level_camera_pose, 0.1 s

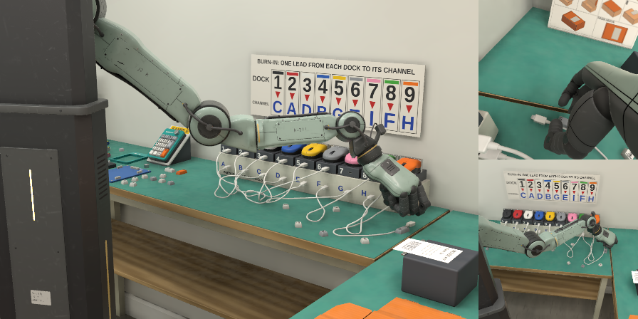R 417 508 1488, 24 93 27, 63 6 -77, 14, tips 22 33 129, 23 80 130, 8 52 89, -13 48 80. Base. Camera 552, 0 24 97, 100 0 0
R604627622524593527563506423014t500500500i500500500m500500500r500500500 B500500500

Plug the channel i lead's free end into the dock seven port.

R604627622524593527563506423015r500500499
